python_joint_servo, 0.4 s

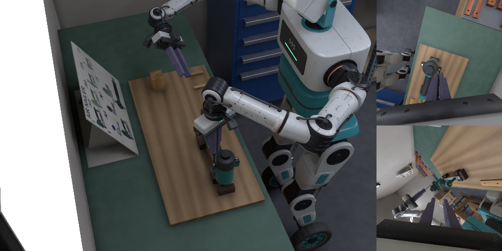R joints 87 48 -89 75 -20 72 52, 510 -99 252, -15 94 -31, -70 -32 -63, 26. L joints 110 43 -92 81 103 -104 -25, 512 264 258, 0 0 -100, 90 43 0, 3. Torso joints 393. Base. Camera 817 1167 1487, -16 -63 -76, -96 27 -3
right.servo_j([1.510, 0.840, -1.549, 1.309, -0.356, 1.262, 0.907])
right.gripper.move(0.026)
left.servo_j([1.924, 0.742, -1.606, 1.410, 1.805, -1.811, -0.433])
left.gripper.move(0.003)
torso.move(0.393)
base.move(0.000, 0.000, 0.000)

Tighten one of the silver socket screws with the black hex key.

left.servo_j([1.905, 0.751, -1.612, 1.435, 1.791, -1.788, -0.371])
left.gripper.move(0.004)
